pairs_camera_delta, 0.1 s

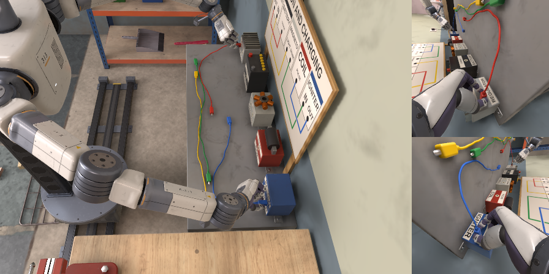R 174 206 953, 72 45 53, -4 -73 68, 3, tips 18 35 124, 16 62 126, 7 45 63, -10 43 56, -22 42 51. L 139 -427 1398, 73 34 60, -1 -86 51, 4, tips 17 -33 124, 16 -59 126, 7 -45 62, -10 -43 56, -22 -42 51. Base. Camera 1741, 4 -58 -82

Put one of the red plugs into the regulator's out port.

R: position x=-1 y=+1 z=+0 rotation rx=-0.1 ry=+0.1 rz=+0.0 grip=+6 thumb thumb_x=+1 thumb_y=-5 thumb_z=+0 index index_x=+1 index_y=+4 index_z=+0 middle middle_x=+0 middle_y=+0 middle_z=+0 ring ring_x=+0 ring_y=+0 ring_z=+0 little little_x=+0 little_y=+0 little_z=+0 | L: position x=-2 y=+0 z=+0 rotation rx=+0.0 ry=+0.1 rz=-0.1 grip=+5 thumb thumb_x=+0 thumb_y=+4 thumb_z=+0 index index_x=+0 index_y=-5 index_z=+0 ring ring_x=+0 ring_y=+0 ring_z=+0 little little_x=+1 little_y=+1 little_z=+1 | base forward=+0 left=+0 turn_left=+0.0
